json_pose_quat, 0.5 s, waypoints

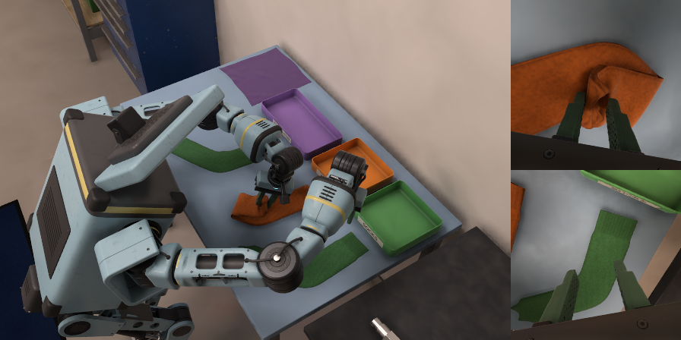R 616 -276 973, 1 -1 -100, 64 -76 1, 44. L 476 -58 855, -31 15 -94, -85 40 34, 26. Base. Camera 85 -971 2167, 24 60 -76, 91 -41 -3
{"right": {"position": [0.616, -0.276, 0.973], "rotation": [0.004, 0.939, 0.343, 0.002], "gripper": 0.044}, "left": {"position": [0.476, -0.058, 0.855], "rotation": [0.092, 0.527, -0.832, -0.146], "gripper": 0.026}, "base": [0.000, 0.000, 0.000]}

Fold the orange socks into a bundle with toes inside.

{"left": {"position": [0.497, -0.068, 0.858], "rotation": [0.016, 0.535, -0.844, -0.032]}}
